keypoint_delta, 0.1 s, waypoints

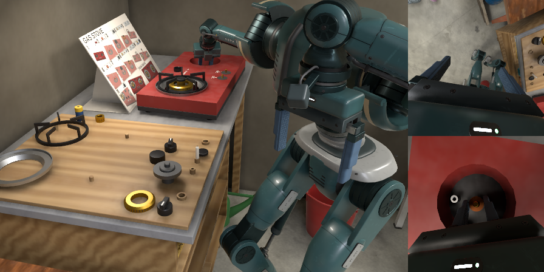R 6 537 1608, -7 89 44, 99 0 16, 33. L 168 317 507, 0 100 0, -64 0 77, 110. Base. Camera 586, 0 48 88, 100 0 0

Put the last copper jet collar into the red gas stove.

R500502500532500505467500495 L500500500501501500500501500
